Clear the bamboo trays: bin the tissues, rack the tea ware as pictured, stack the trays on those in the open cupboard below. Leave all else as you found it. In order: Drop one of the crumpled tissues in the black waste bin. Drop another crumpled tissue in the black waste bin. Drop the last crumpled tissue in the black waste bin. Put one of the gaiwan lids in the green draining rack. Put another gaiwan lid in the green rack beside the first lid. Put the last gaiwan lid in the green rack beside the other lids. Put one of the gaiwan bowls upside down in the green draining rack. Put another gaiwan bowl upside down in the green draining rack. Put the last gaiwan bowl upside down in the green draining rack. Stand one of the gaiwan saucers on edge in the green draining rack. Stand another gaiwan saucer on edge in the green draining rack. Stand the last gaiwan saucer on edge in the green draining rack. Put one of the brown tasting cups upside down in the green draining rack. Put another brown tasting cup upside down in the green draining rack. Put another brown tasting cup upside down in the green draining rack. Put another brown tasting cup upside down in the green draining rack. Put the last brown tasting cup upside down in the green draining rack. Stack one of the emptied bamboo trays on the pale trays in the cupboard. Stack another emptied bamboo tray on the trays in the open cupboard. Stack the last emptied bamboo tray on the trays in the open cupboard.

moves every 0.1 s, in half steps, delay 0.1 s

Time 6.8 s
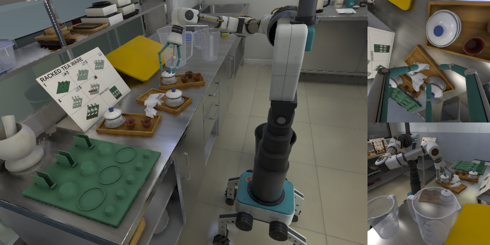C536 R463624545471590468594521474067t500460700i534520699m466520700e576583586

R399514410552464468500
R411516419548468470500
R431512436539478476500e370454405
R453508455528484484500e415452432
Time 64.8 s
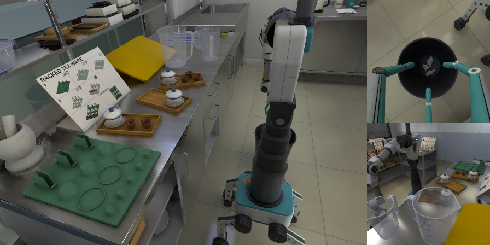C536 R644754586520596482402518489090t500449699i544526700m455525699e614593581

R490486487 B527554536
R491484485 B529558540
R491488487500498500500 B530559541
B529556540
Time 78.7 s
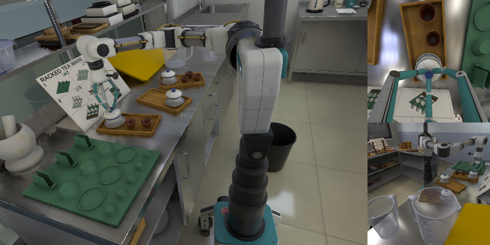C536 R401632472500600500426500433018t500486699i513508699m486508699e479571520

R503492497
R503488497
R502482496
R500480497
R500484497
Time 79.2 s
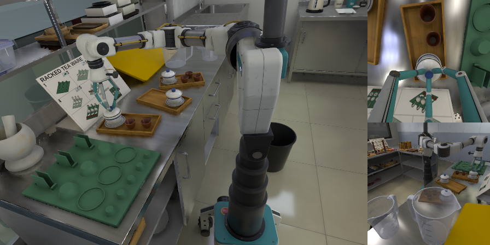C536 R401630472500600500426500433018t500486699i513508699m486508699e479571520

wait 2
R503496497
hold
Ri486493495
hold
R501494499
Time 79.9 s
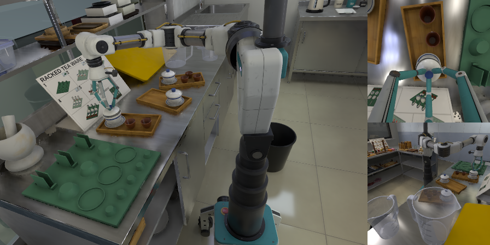C536 R401629472500600500426500433018t500486699i513508699m486508699e478570520

R502474496
R502454484499498501500e494478497
R501446449494492503500e485476487
R499454409491486505500
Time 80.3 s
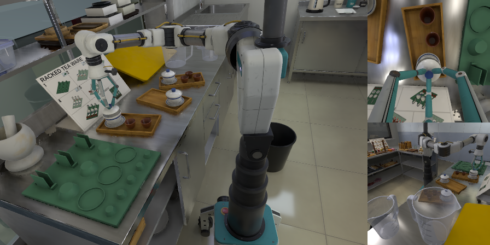C536 R400626472500600500426500433018t500486699i513508699m486508699e478569520

R497474373489478505500
R495488353487474507500
R499500343489472505500
R502506340491472505500e453512434
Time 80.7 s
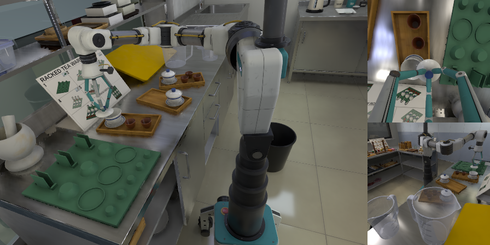C536 R400621454497600494433494426018t500486699i513508699m486508699e473567514

R505512340493474504500e451510425
R506514342496474504500e450510415
R508518343499474501500e451508408
R511522343501474501500
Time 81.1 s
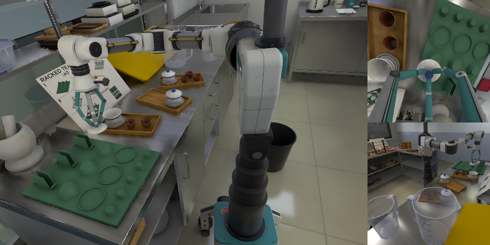C536 R400623427496599489446489417018t500486699i513508699m486508699e464569501

R513526343503474500500
R516530341506474500500
R518532342508474500500t500509497i486492494m515492494
R520534345511476500500
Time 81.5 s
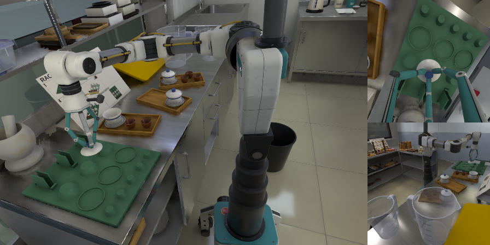C536 R401627402498600490459490409018t500486699i513508699m486508699e456570482

R520532359511478500500
R518530377511480500500e487498377
R515522408508486500500e494496404
R511516437506490500500e497496431
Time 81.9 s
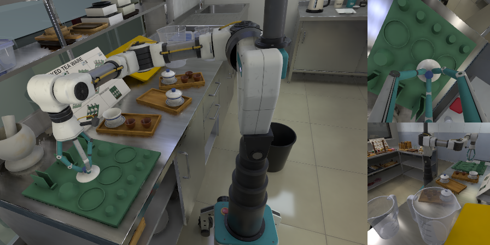C536 R404633378500600497472497404018t500486699i513508699m486508699e451571459

R508508465503494500500
hold
hold
hold
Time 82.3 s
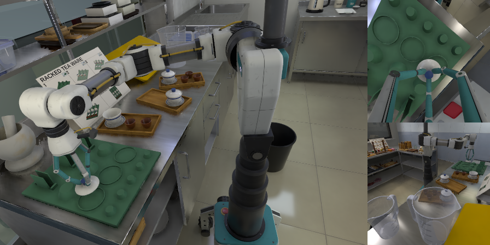C536 R406636370500600500477500403018t500486699i513508699m486508699e451570450

R507504485
R511514471
R514526459
R514534459501500501500
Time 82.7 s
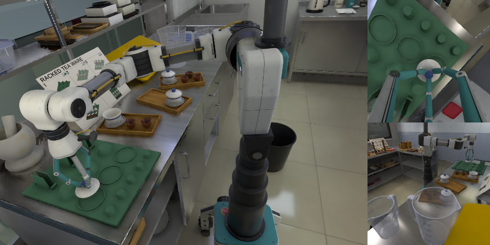C536 R406637367500600500477500403018t500486699i513508699m486508699e451571449

R510536473
R506534486
R503530494
R501522499
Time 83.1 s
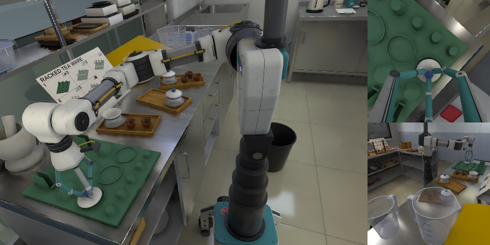C536 R408643363500600500477500403018t500486699i513508699m486508699e452574444

R501512499
R501506499t500507498i489495496m511495496
Rt500503499i496499499m503499499
Rt500499500i500501500m499501501
Ri501501500m499501501
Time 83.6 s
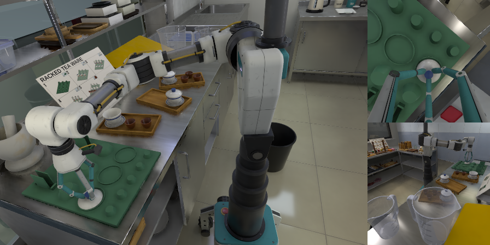C536 R408645363499600500477500403019t500484699i514508699m486508698e452575444

Rt500499500i501501500m498501501
Rt500498500i502501500m497502501
Rt500494500i505503500m493504501
Rt500490500i508505500m488507501
Rm486508502
Rm487507502
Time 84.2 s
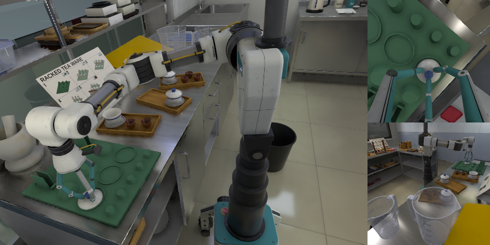C536 R408645363499600500477500403031t500477699i520511699m482510698e452576444

Rm491505502
Rm500500501
Rm505497499
Rm507496499
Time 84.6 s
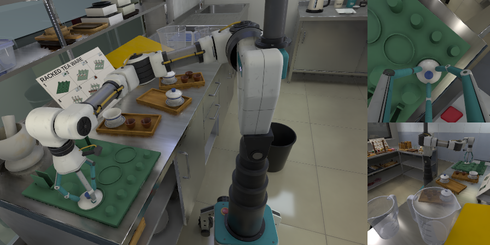C536 R408646363500600500477500403047t500473699i524513699m470517700e452576444

hold
hold
hold
R503472500
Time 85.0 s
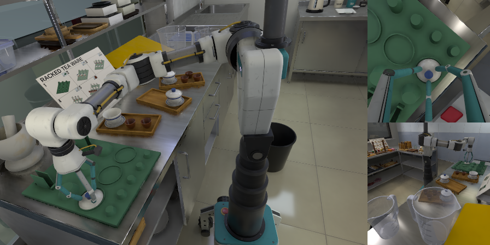C536 R408646363500600500477500403042t500473699i524513699m476514699e452576444

R503446506
R506418527497500500500
R512412555494500500500e493460571
R522424598492500500500
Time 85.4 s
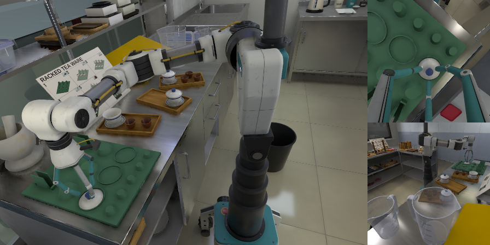C536 R408639364500600500477500403042t500473699i524513699m476513699e452573446

R527442632490502501500
R536460656490502501500
R540470664492504500500
R545474662492506500500
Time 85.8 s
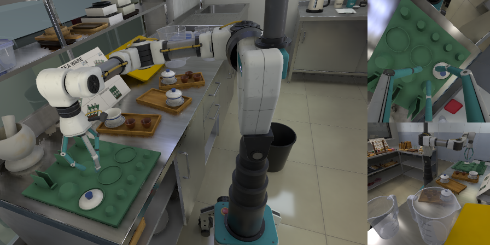C536 R411628383498600494476494403042t500473699i524513699m476513699e453570469

R549476661493508498500e562502660
R552476658494510497500e574498656
R556478657496512498500e586492650
R562480654497514497500e595496639
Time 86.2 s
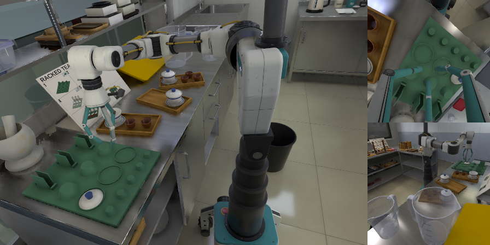C536 R419624410497599489472489405042t500473699i524513699m476513699e462571498

R565480651499516499500e605494632
R567482651500518497500
R570484649500520497500
R575486647502522496500
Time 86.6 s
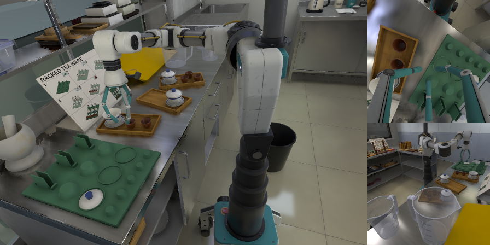C536 R429621436496599487464487408042t500473699i524513699m476513699e479570521

R579486646504524496500
R583488645504526496500
R586490642507528496500
R589492639507532496500
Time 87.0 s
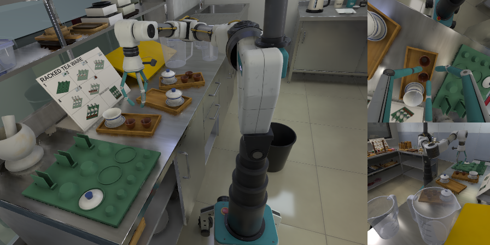C536 R441619462496599489451488413042t500473699i524513699m476513699e502568538

R592492636509532495500
R593494635510534493500
R595496631510536493500
R592498619510534493500
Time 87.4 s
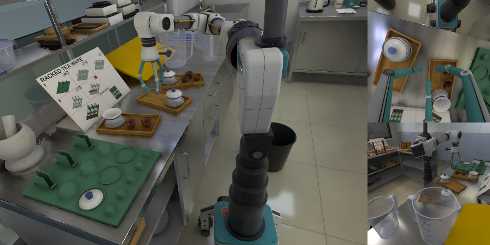C536 R456619486497600493436492423042t500473699i524513699m476513699e528564547

R583498604509532495500
R565498579509524495500
R545498553507518496500
R523498527
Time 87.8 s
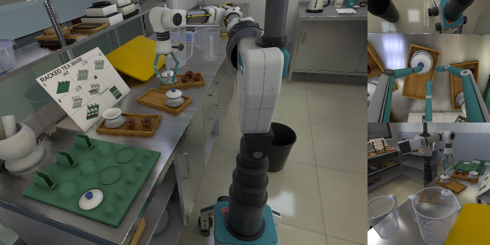C536 R470619505499600498423498437042t500473699i524513699m476513699e551559549

hold
hold
R501496499
hold
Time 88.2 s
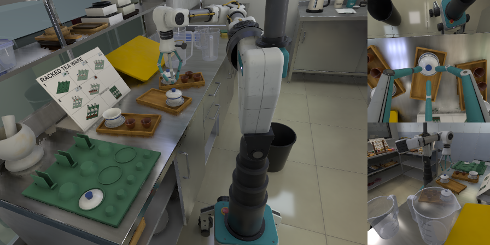C536 R473619509500600500420500440042t500473699i524513699m476513699e555558549

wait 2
R500516497
R500536497
R500554497
R503558497
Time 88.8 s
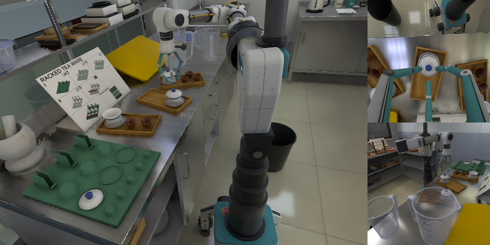C536 R473621509500600500420500440042t500473699i524513699m476513699e555558549

R503552497
R503540497t500502500i498499500m502499500
R501526499t500508500i493496500m507496500
R500512497t500511500i490494500m510494500
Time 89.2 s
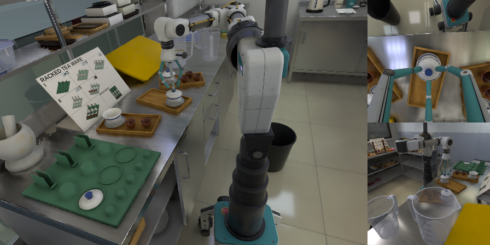C536 R473630509500600500420500440041t500473699i523513699m477513699e555559549

R500504497t500511500i490494500m510494500
R502500496t500502499i498499499m502499499
Rt500505498i494496497m506497497
Rt500508497i489494496m510494496
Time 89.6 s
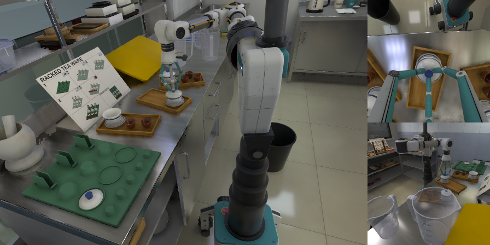C536 R473632509500600500420500440021t500483700i515508700m486508699e555559549

hold
R501492499t500508498
R501480499m510495497
R501476499i490493496
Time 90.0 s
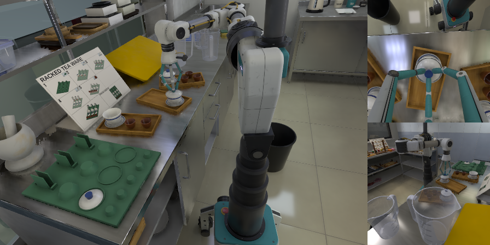C536 R473632509500600500420500440019t500484699i514508699m487507699e556559549

R502480496t500508497m511494496
R502488496i489492495
Rt500509497
hold
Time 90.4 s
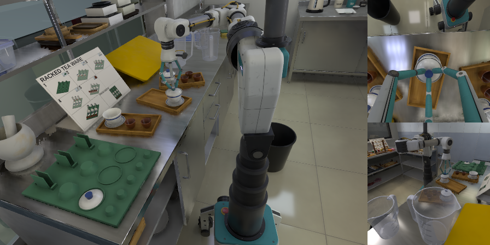C536 R473630509500600500420500440018t500484698i514508699m487508699e556558549

hold
R501502499
R501508499
R501512499
R501512499
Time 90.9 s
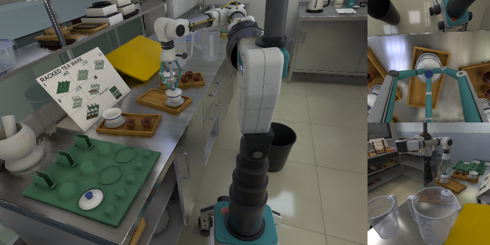C536 R473630509500600500420500440018t500484698i514508699m487508699e555558549

hold
R503504497t500506498i491494497m508495497
Rt500502499i497498499m503498499
Rt500499500i501500500m499500500
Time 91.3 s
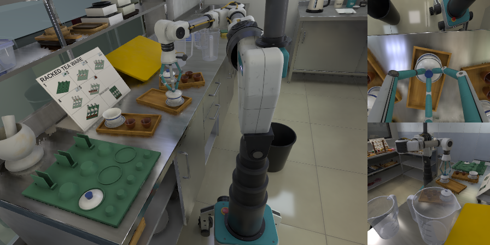C536 R473632509500600500420500440018t500484698i514508699m487508699e556559549

Rt500499500i501501500m499501500
Rt500499500i502501500m498501500
Rt500498500i502501500m498502500
Rt500498500i502501500
hold
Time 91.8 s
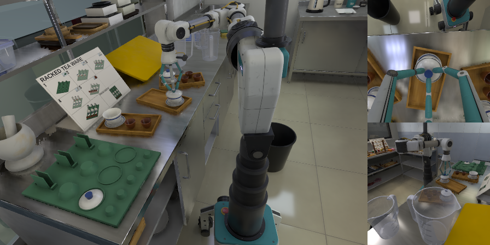C536 R473632509500600500420500440025t500481698i517509699m484509699e556559549

Rt500499500i501501500m498501500
Rt500498500i502501500m498501500
Rt500498501m498501501
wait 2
Ri500500501m499500500
Rt500503500i499499501m503498500
Rt500508500i494497500m505497500
Rt500506500i495497500
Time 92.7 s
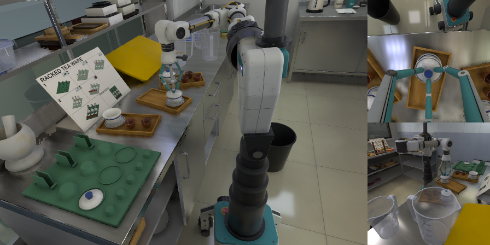C536 R473632509500600500420500440029t500480699i519510700m482510700e556559549

Rt500505500i495497500m505497500
Rt500500499i499500500m505497500
Rt500505499i495497498m506497498
Rt500509497i489494496m510494496
Rm509495496
